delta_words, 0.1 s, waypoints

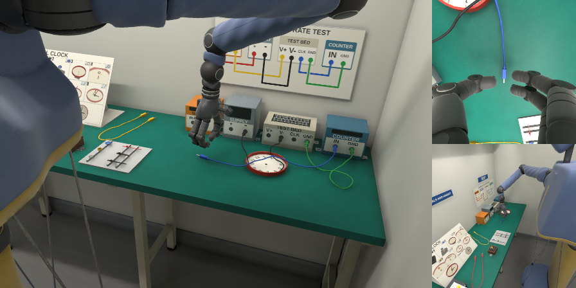R -9 588 1102, -3 100 2, -55 0 -83, 26, tips 0 -25 159, 15 23 160, -15 23 160. Base. Camera 660, 2 47 88, 100 -4 0

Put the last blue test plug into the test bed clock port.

R left 7 down 3 away 1 ccw 1t500500500i500500500m500500500 B500500501
